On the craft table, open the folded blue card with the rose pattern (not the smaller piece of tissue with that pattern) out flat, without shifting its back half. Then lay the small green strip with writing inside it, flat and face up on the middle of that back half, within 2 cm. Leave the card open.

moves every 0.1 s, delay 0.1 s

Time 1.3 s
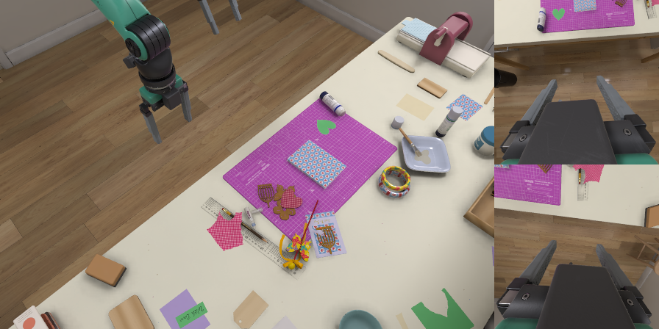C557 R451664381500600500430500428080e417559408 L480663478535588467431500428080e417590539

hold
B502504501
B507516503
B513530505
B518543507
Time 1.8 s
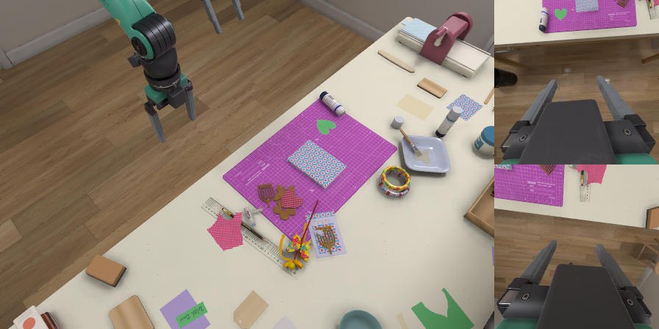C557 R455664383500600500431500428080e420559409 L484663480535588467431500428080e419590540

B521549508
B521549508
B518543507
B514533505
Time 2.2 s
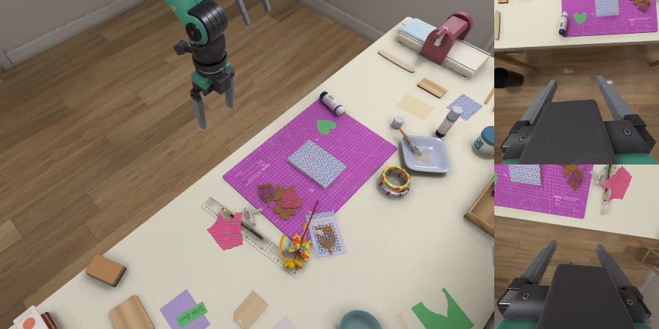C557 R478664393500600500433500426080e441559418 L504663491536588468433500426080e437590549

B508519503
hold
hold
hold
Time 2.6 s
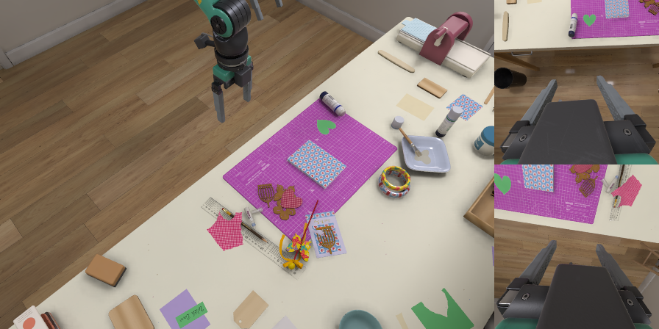C557 R486664397500600500433500426080e451559423 L511663495536588468433500426080e446590553

hold
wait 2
R501500500
R505499498499501498500
R513498496498502495500
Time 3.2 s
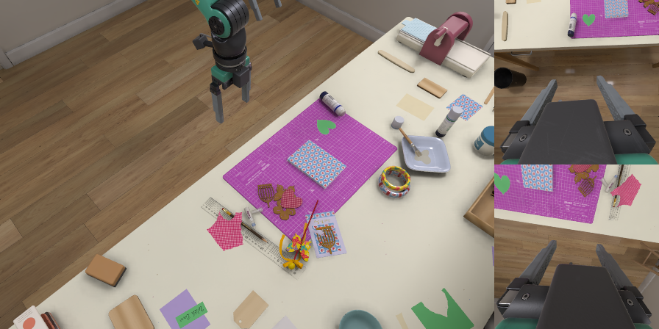C557 R486664397500600500433500426080e451559423 L511663495536588468433500426080e446590553

R524496492497503492500
R534493490496503488500
R542488488494504485500e491519510
R548482487494505482500
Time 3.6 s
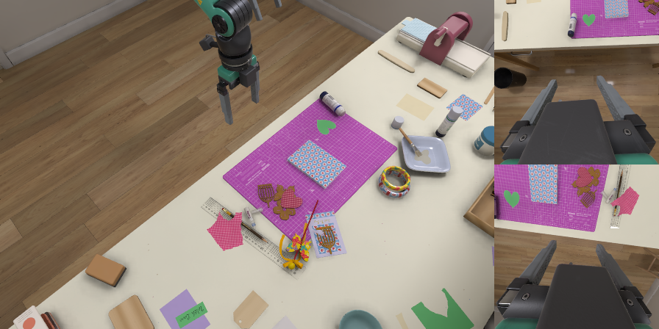C557 R493662394509600497431504428080e450562424 L511663495536588468433500426080e446590553

R551476488494506479500
R551469490494506477500
R549463493494505476500
R545459496495504477500
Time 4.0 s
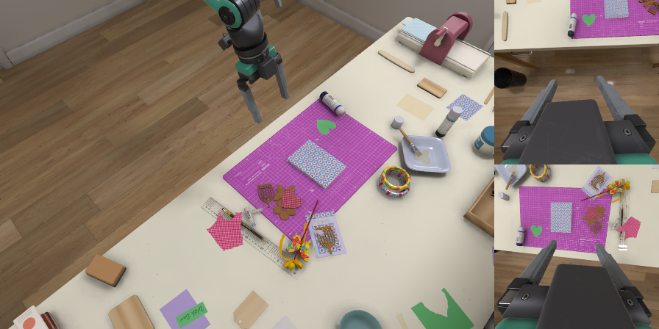C557 R511654390532594488428516432080e446569429 L511663495536588468433500426080e446590553

R539456499496503478500
R532456501496503479500
R524460504497502481500
R518466504498502485500
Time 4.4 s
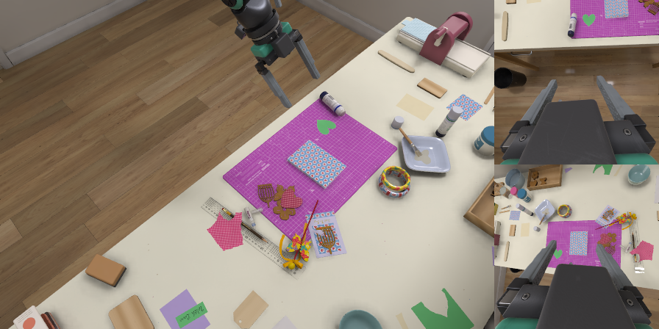C557 R526638389556581480432531434080e441576434 L511663495536588468433500426080e446590553

R512475504499501489500
R507484502499500493500
hold
R501498500500500499500
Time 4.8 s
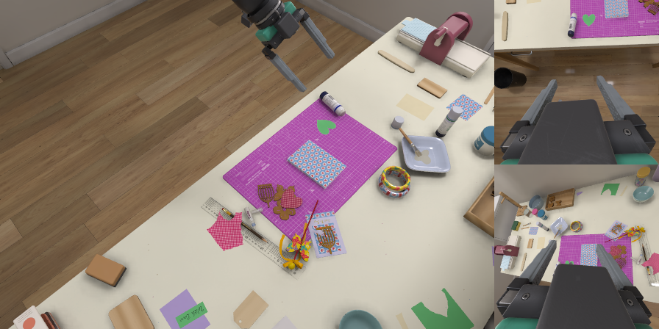C557 R531628391567571478436540434080e438579436 L511663495536588468433500426080e446590553

hold
hold
L501500498500500500491
L509501491500500499500
L519501482499501498480
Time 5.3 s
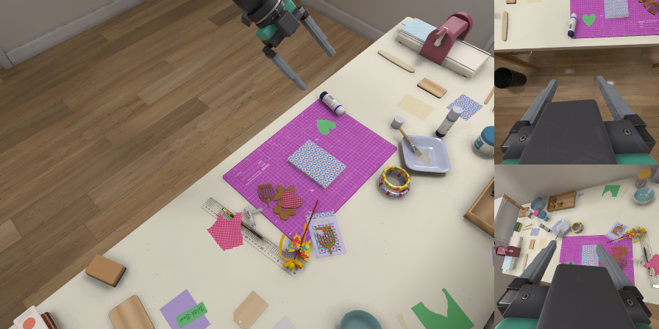C557 R531627391568570478436541434080e438579437 L511663495536588468433500425080e446590553

L527500473499501497500
L530499468499501497485
L531497463499501497500
L532495460498501496486
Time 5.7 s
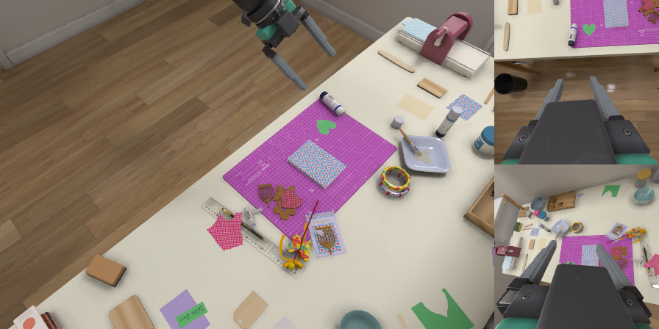C557 R531627391568570478436541434080e438579437 L519663486538586467433501426048e453593547

L533491457498500496500
L533488454497500496486
L533485451497501496500
L532483450497501496488
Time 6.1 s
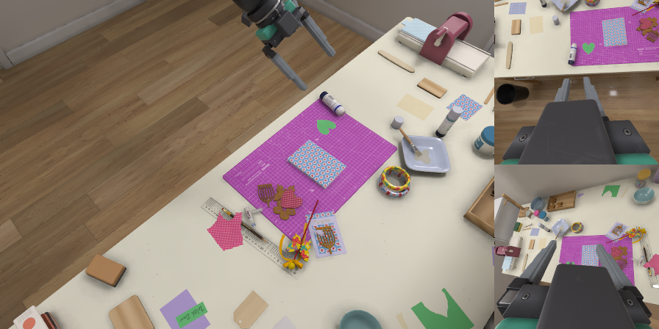C557 R531627391568570478436541434080e438579437 L531660471542584464432503426020e465595536

L531479449497501496500
L529475448497501496493
L527472449497501496500
L524471449497501496500
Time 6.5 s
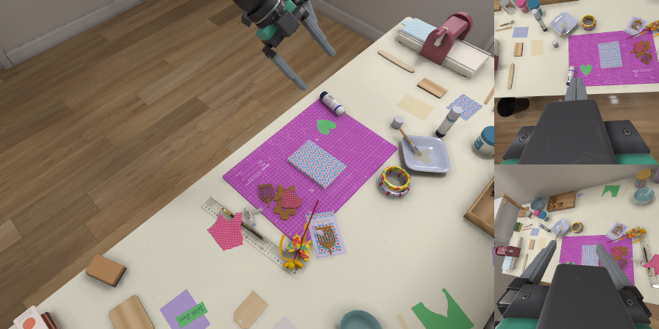C557 R531627391568570478436541434080e438579437 L543653452546580461432503427000e477593522

L522469451497501496500
L519468452496501497500
L516467455496501497500
L513467458497501497500
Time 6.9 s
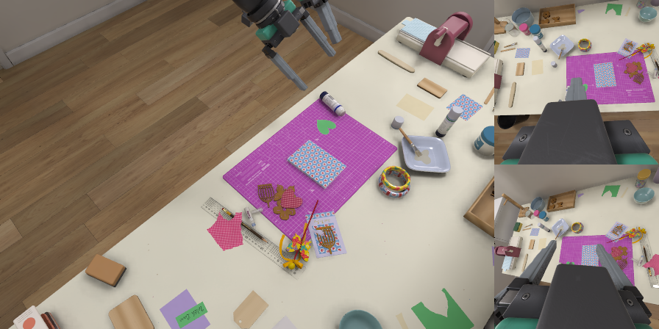C557 R531627391568570478436541434080e438579437 L551642434549576457431504428000e485587508

L511468462497501497500
L509471467497500498500
L505481479
L502491490499500499500
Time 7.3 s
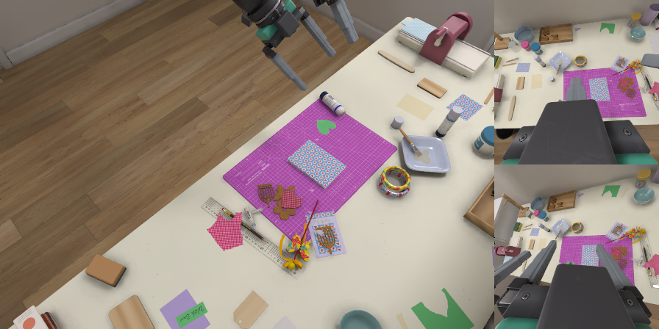C557 R531627391568570478436541434080e438579437 L556631419551573454430504428000e490580498

hold
hold
hold
L500501501
R500503500e500504500 L500504500e500504500
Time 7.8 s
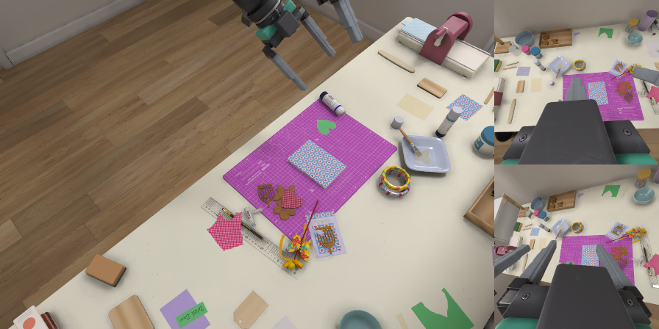C557 R531627391568570478436541434080e438579437 L556628417552572453431503428000e491579496

R500508500e500509500 L500509500e500508500
R500513500e500514500 L500513500e501513500
R500518500e500518500 L500517500e500518500
R500522500e500522500 L500522500e500522500
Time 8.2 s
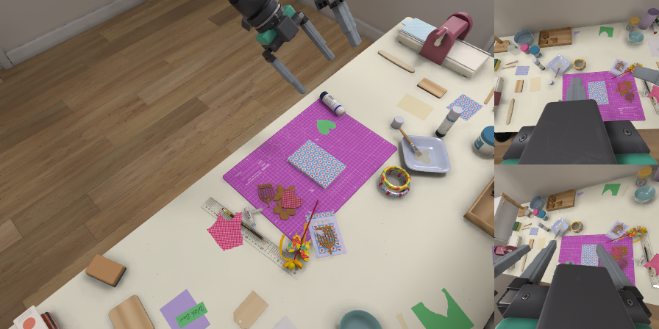C557 R531631391568570478436541434080e438582437 L556632417552572453430503428000e491581496

R500526500e500525500 L500527500e500524500
R500530500e500525500 L500530500e501524499
R500529500e500524500 L500529500e501524499
R500526500e500524500 L500526500e500524500
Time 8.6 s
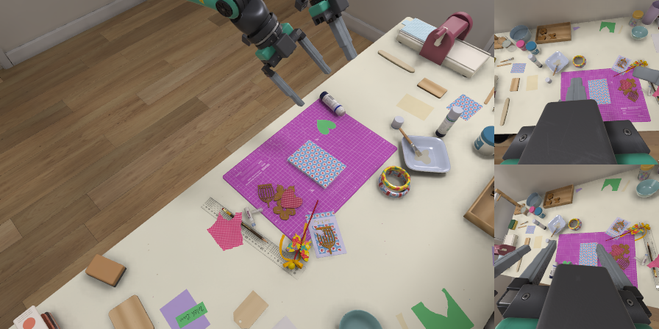C557 R531641391568570478436541434080e438590437 L556642417552572454431504428000e491590496

R500524500e500524500 L500524500e500524500
R500524500e500524500 L500524500e500524500
R500525500e500524500 L500524500e500524500
R500524500e500525500 L500523500e500524500
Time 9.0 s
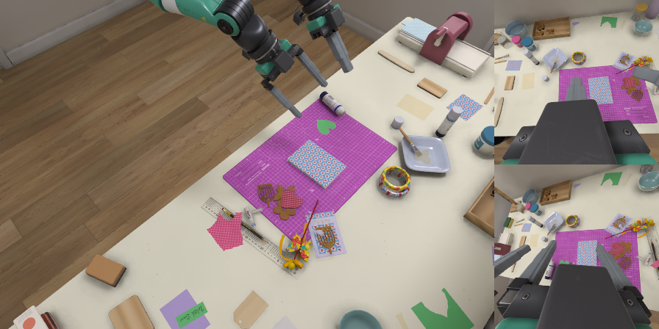C557 R531650391568570478436541434080e438599436 L556651417552572453431504428000e491598496

R500524500e500525500 L500524500e500524500
R500523500e500525500 L500524500e500524500
R500525500e500525500 L500525500e500524500
R500524500e500525500 L500524500e500524500
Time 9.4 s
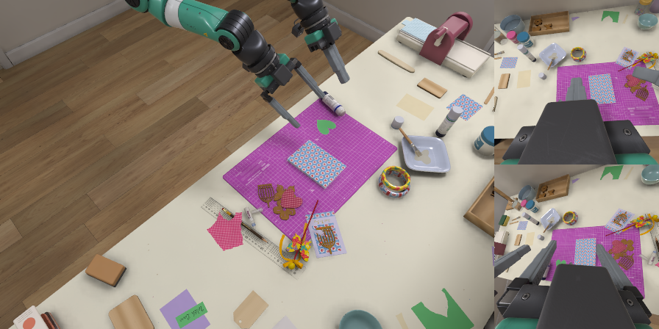C557 R531659391568570478436541434080e438608436 L556660417552572453431504428000e491607496

R500524500e500525500 L500524500e500524500
R500524500e500525500 L500525500e500524500
R500524500e500525500 L500524500e500524500
R500525500e500525500 L500525500e500524500
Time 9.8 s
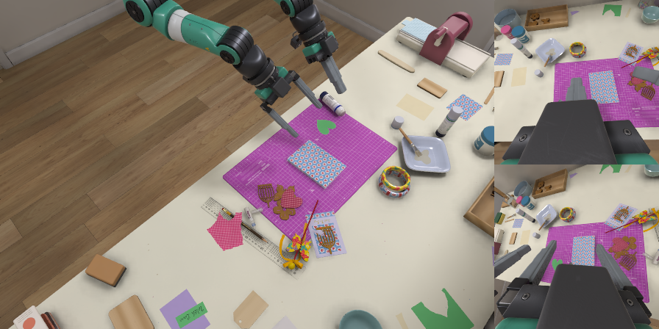C557 R531668391568570478436541434080e438617437 L556669417552572453431504428000e491616496

R500524500e500525500 L500524500e500524500
R500525500e500525500 L500525500e500524500
R500525500e500525500 L500525500e500524500
R500524500e500525500 L500523500e500524500
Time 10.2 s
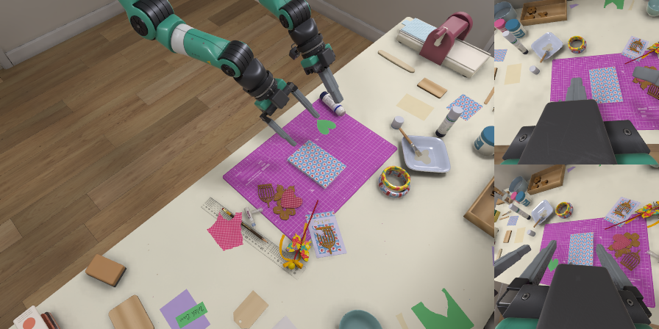C557 R531677391568570478436541434080e438626437 L556678417552572453431504428000e491625496

R500523500e500525500 L500523500e500524500
R500524500e500525500 L500524500e500524500
R500525500e500525500 L500525500e500524500
R500525500e500525500 L500524500e500524500
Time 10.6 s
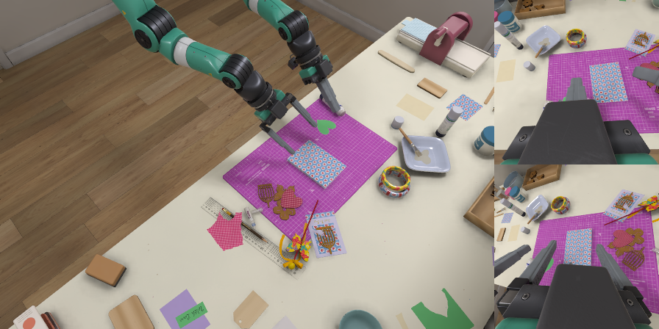C557 R531686391568570478436541434080e438635437 L556687417552572453431504428000e491634496

R500524500e500525500 L500524500e500524500
R500524500e500525500 L500524500e500524500
R500524500e500525500 L500525500e500524500
R500523500e500525500 L500523500e500525500
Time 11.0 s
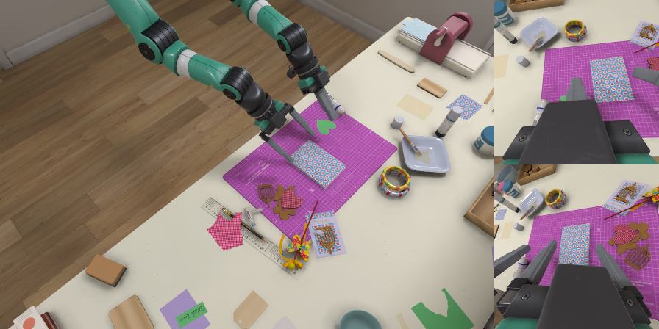C557 R531695391568570478436541434080e438644437 L556696417552572453431504428000e491643496

R500520500e500525500 L500520500e500525500
R500516500e499522500 L500516500e500522501
R500511500e500515500 L500511500e500515500
R500506500e500508500 L500506500e500507500
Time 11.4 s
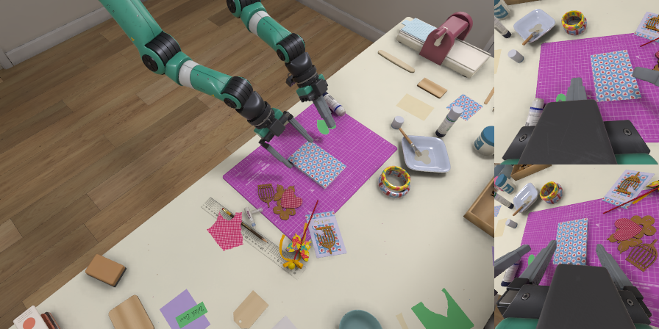C557 R531702391568570478436541434080e438653437 L556703417552572453430503428000e491652496

hold
hold
R500501500
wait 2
R500507499502499502460 L496507496502500502500
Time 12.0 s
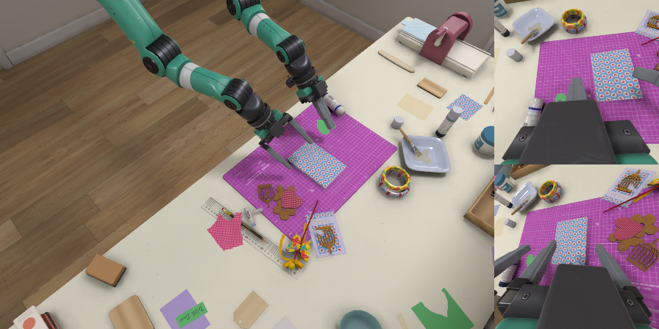C557 R531703391568570478436541434080e438655437 L556704417552572453431503428000e491654496

R500515499503498503460 L491514491503500503500
R500521499504498504460 L488521486504500504500
R501524500504498504460 L487525486504500504500
R501522501503498503460 L490524490503500504500
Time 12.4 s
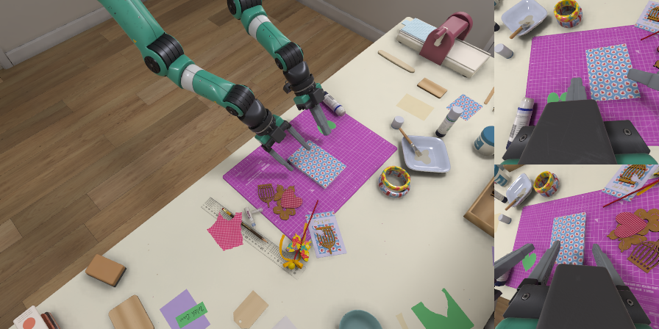C557 R531708390565573482436541435057e440653435 L553709413549575456430504428000e492651492

R501517501502498503500 L493520494502500503500
R500512501502499502500 L497515498
R500508501502499502500 L499510500
R500505500 L500505500
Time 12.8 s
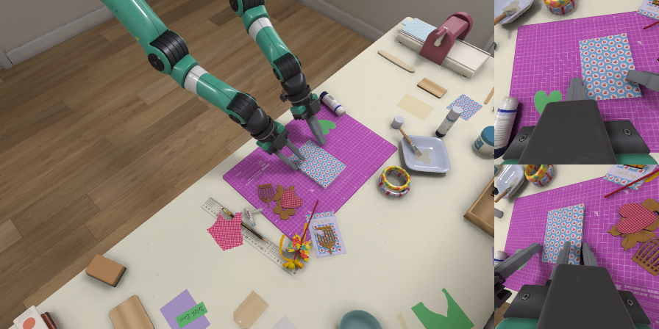C557 R532714391563576485436541435024e444648432 L551716411547578458430503428000e494645486

hold
hold
hold
R501501501501500501500 L499501499
R503500501501499501500 L499501498
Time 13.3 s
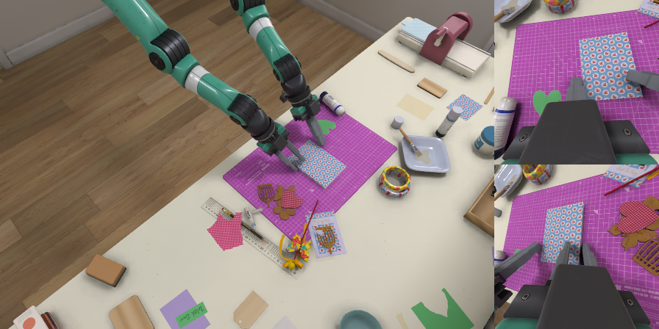C557 R532715391563577486436541435024e445647431 L551717411547578458430503428000e494644485

R504500502502499502500 L499501498500500499500
R504500503502498501500 L499501499499501499500
R504500503502499501500
R502499503502499501500
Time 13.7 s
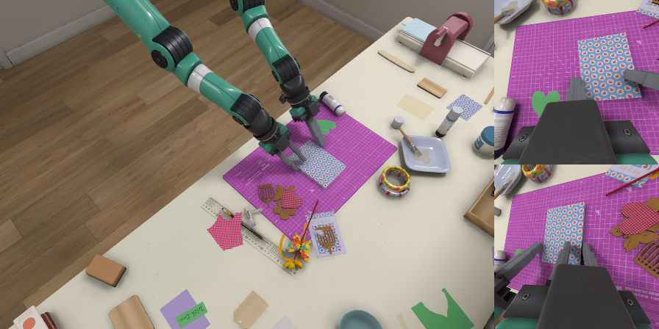C557 R532715391561578489436541435024e447644429 L551717410548577457430504429000e494643485

R502497503502499502500
R501496502502498501500
R501495501503499500500
R501494501503499498500
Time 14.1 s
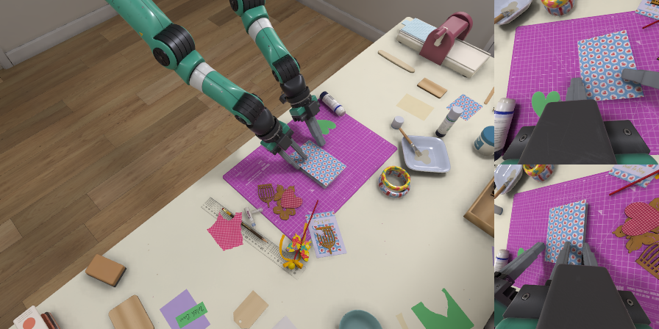C557 R533714392560579491436541435024e449641428 L551717410547577457430503429000e494644485

R501492501504500496500
R501490502505500495500
R501488502506501493500
R503486503506501492500
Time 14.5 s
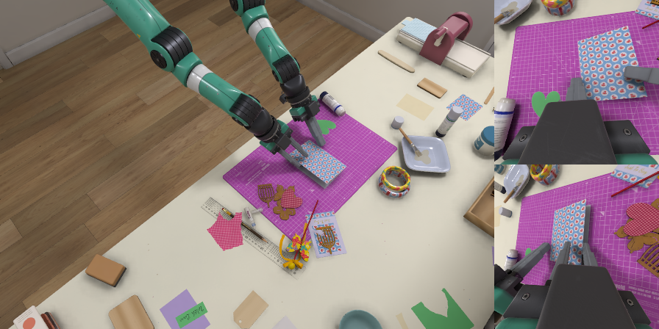C557 R533711392564577496438547437024e447643428 L551717410547577457430503429000e494644485

R503485504503502493500
R504483505500502494500
R506483507498503496500
R507482508497503496500
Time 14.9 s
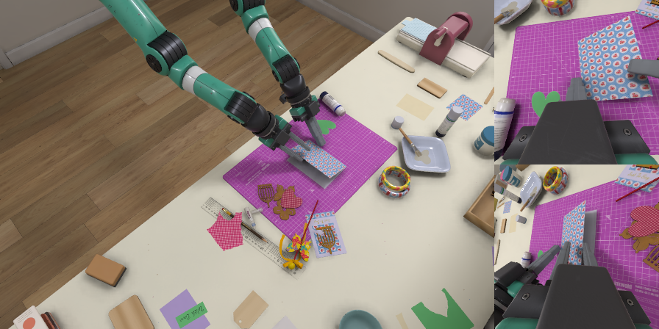C557 R535705393570571496441554440024e443647429 L551717410547577457430503429000e494644485

R508483509495503497500
R508484509494504497500
R508487508494503498500
R508489508495502499500
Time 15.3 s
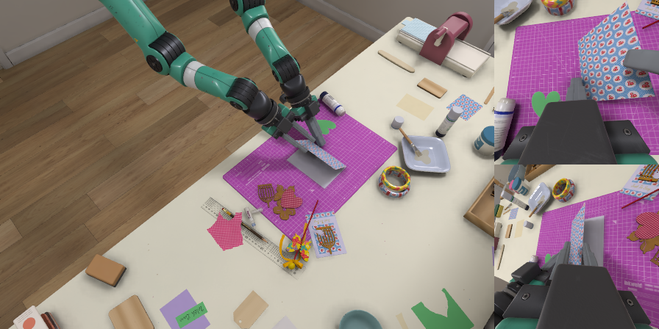C557 R538699397572568489441553439024e441652434 L551717410547577457430503429000e494644485

R506492507496502500500
R505494506
R503497503498501500500
hold
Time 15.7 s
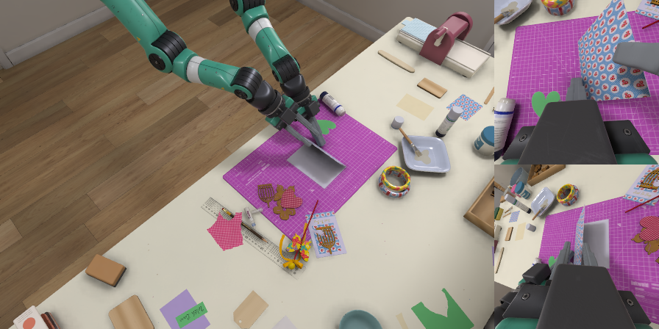C557 R540696399572568484439550438024e442653438 L551717410547577457430503429000e494644485

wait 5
R499500500
hold
hold
hold
R495495496499501498500 L500488500499500499500
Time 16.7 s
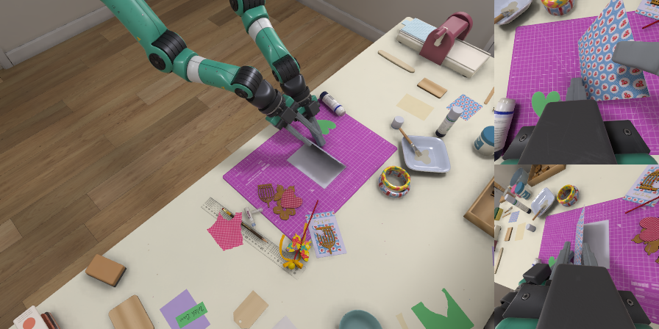C557 R540696399572567483439550438024e442653438 L551717410547577457430503429000e494644485

R489492490497502496476 L499473500497501497500
R481497483494500497500 L495457496493503496500
R477508481493496500500 L489450491490505496500
R483524485496492504500 L482448483487508497500
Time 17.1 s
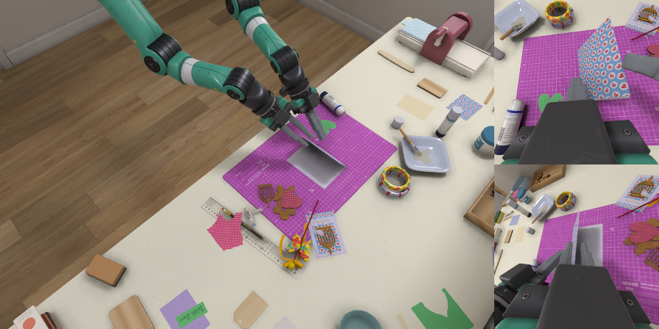C557 R535694395574564480441549436008e438655438 L550706410549573452428502430000e491650491

R491537493500491507500 L475453476486511498500
R500542500503492507500 L468467470489513501500
R504539504504494507500 L465482466493513505500
R504531505504496506500 L469502468499511507500
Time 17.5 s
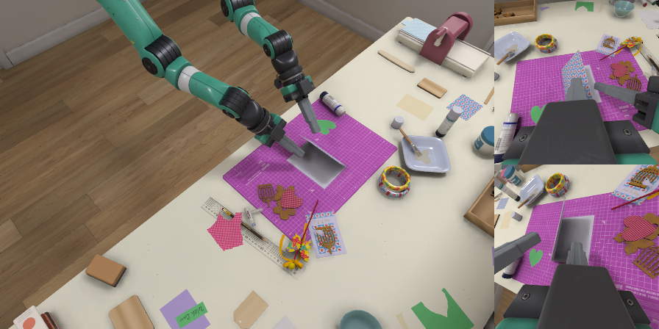C557 R533707393571569488444544430000e438654434 L540691401542564436420493441000e487655495

R504523504503497505500 L476517475504508508500
R502517503 L488524488506505506500
R501511501 L497523498505502505500
R499506501 L506515506
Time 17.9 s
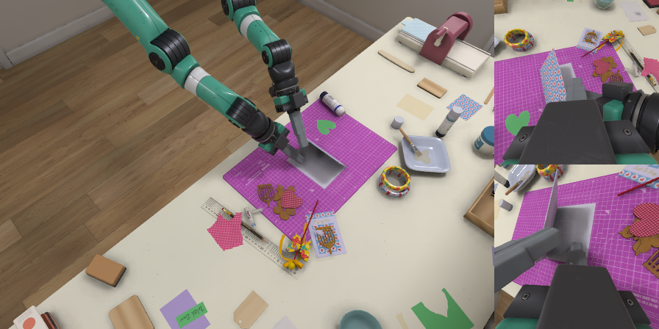C557 R534715394568573492444544429000e445646430 L533697393530570435416488448000e488650488

L511506511
L514497515
L515491517499500499500
L520489522496498498500
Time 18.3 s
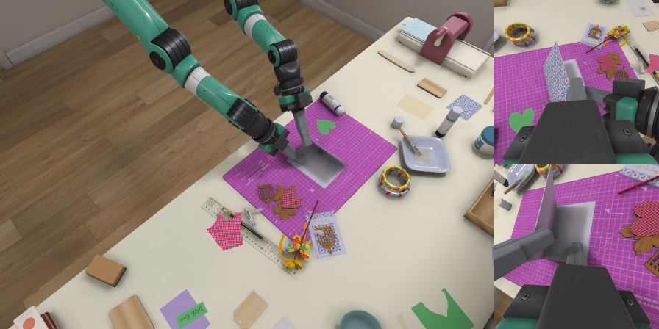C557 R534716394568573492445544429000e446645429 L536698397529571436416487448000e490650489

L524488526494497499500
L529491531493495499500
L532495533493493500500
L534505534495493503500
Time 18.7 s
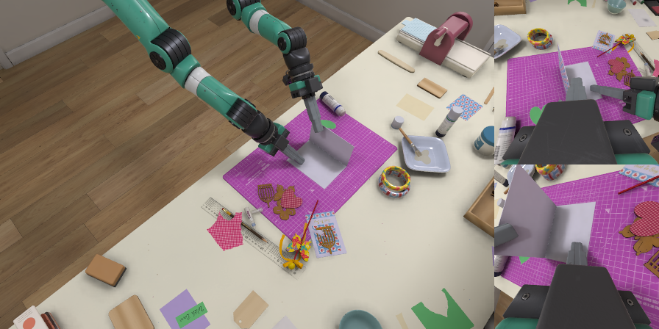C557 R534716394568573492445544429000e446645429 L546694406533566432418484445000e491655497

L534513533498493506500
L532523531502494508500
L527531527504495509500
L521536521505496508500
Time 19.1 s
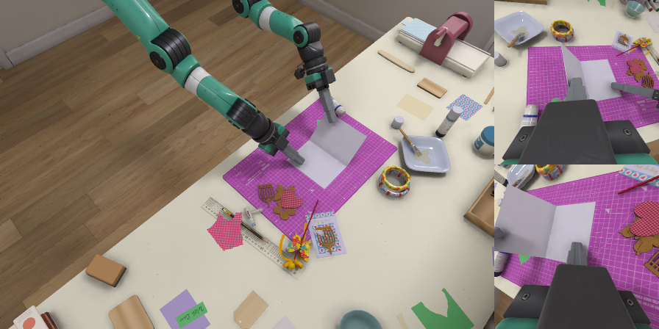C557 R534716394568573492444544429000e446645429 L558700418533567434424478439000e495657503

L515537515506498507500
L508532509506499505500
L504525505505500504500
L501517502504501503500
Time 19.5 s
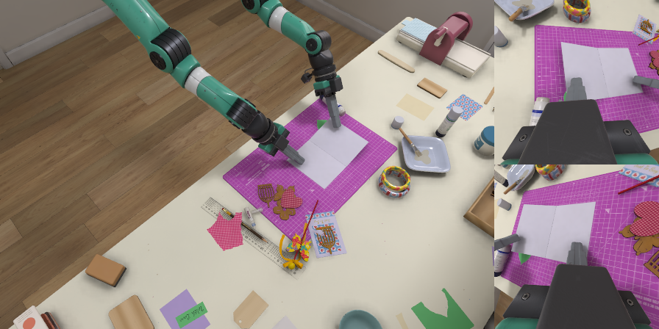C557 R534716394568573492444544429000e446645429 L563712423529574439427476436000e502652502

L500510501503501502500
L500505501
hold
hold
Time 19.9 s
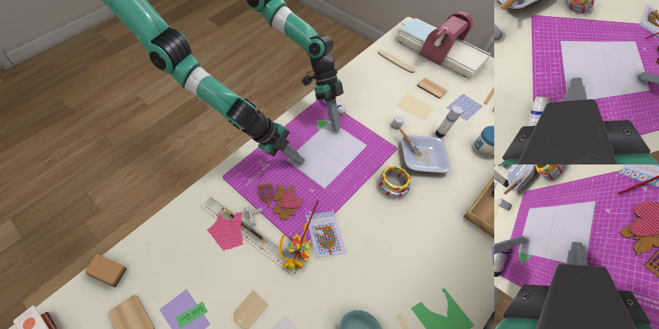C557 R534716394568573492445544429000e446645429 L563716423527576441427476436000e505649499

hold
R499495500499501499500 L500491501498499498500
R499486500497502499540 L500479503495498494500
R497474499493503499540 L498466508494497491500
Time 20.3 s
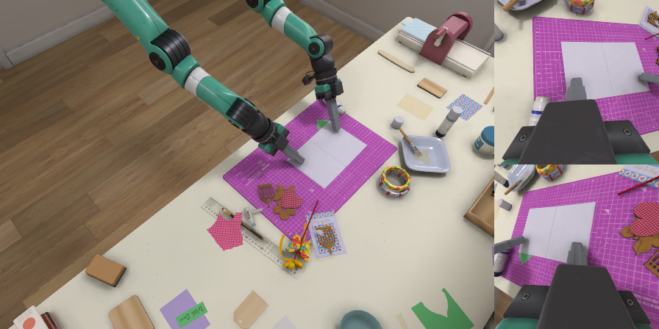C557 R534715394568573492444544429000e445646430 L563714424528575440427476435000e504649500

R496467497489503500540 L496458513494497488500
R494466495486503500540 L495457516494497486500
R493470493484503500540 L495461517494498486500
R493477493485504500540 L496469515495498487500
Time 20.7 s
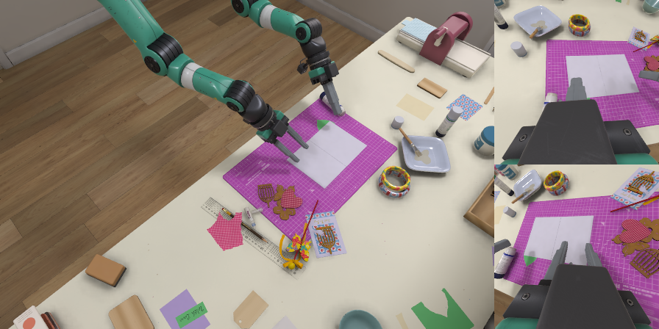C557 R532704393568571479442534426042e439654436 L562700429541566437427482434000e494660509

R495483495487503500530 L497477512496499490500
R497490497491502499500 L498487507497499494500
hold
hold
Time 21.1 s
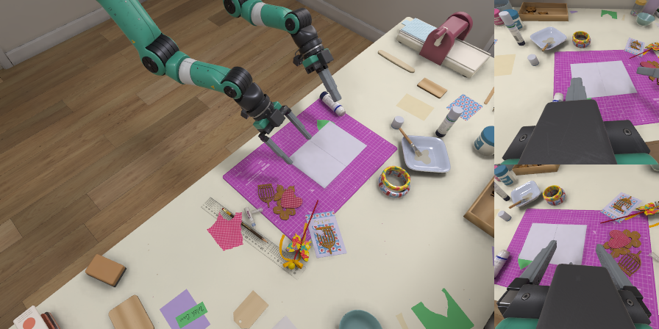C557 R530698391567566467440523424079e436658441 L561692433549558434426487434000e487664515

hold
R500500500
R500500500
B499497502
B497488509
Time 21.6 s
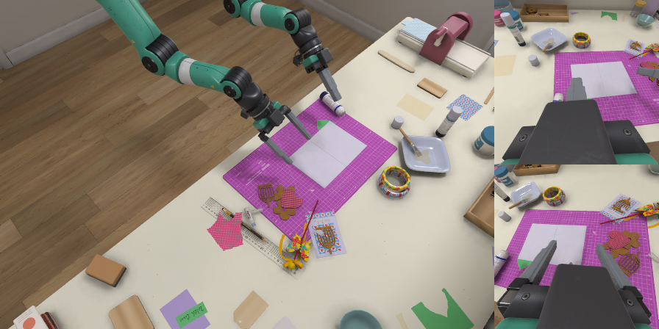C557 R530698391567566467440523424079e435658441 L561692433549557434426487434000e487664515

B495476518
L498500498 B492463528
B490453536
B489445542
